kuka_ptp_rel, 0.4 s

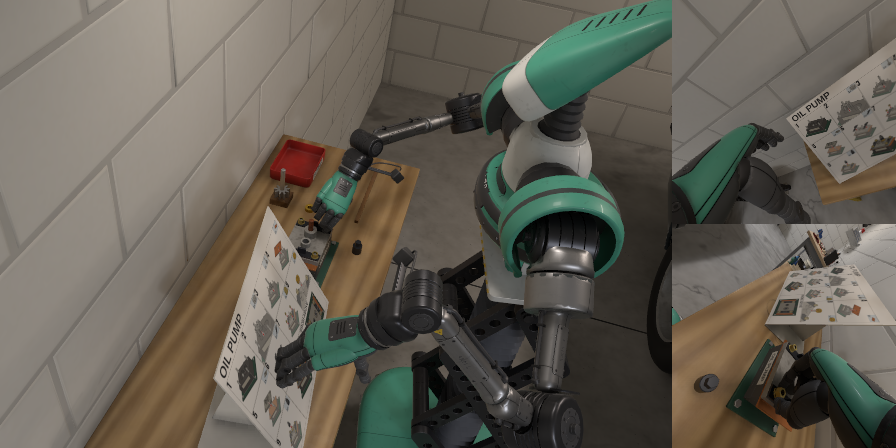R joints 17 52 -36 119 59 -56 -41, 406 -135 84, 29 -7 -95, 21 98 -1, 2, tips 13 35 123, 16 60 124, 6 43 71, -10 41 64, -21 40 57. L joints 2 57 41 118 66 -101 4, 372 465 342, 0 0 -100, -100 0 0, 96, tips 15 12 123, 21 -106 124, 4 -106 125, -13 -107 122, -28 -104 102. Torso joints 370. Base. Camera 390 1023 1132, 0 -74 -67, -99 -9 11

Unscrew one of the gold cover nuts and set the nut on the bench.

R: PTP_REL {A1 -1.11, A2 -0.27, A3 0.15, A4 1.61, A5 -5.35, A6 -0.06, A7 7.04}
R: GRIP(0.0)
R: SET_thumb({thumb_x 0.7, thumb_y 5.2, thumb_z -2.4})
R: SET_index({index_x 0.6, index_y -3.5, index_z -0.6})
R: SET_middle({middle_x 0.1, middle_y 0.1, middle_z -2.4})
R: SET_ring({ring_x 0.0, ring_y -0.1, ring_z -2.5})
R: SET_little({little_x 0.8, little_y 0.9, little_z -1.5})
L: PTP_REL {A1 -0.09, A2 -0.14, A3 0.24, A4 0.21, A5 0.00, A6 -0.15, A7 -0.01}
